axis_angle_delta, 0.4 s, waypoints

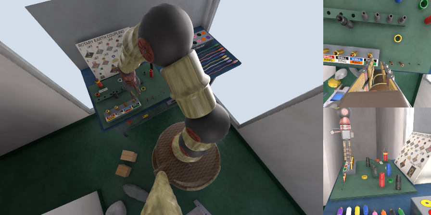R 496 109 987, 0 0 -100, 14 -99 0, 23. Camera 29 163 1737, 36 -20 -91, -48 -88 0

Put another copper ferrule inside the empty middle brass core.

position: -1.8 -10.4 -3.3; rotation: -0.01 -0.02 -1.00 14.5
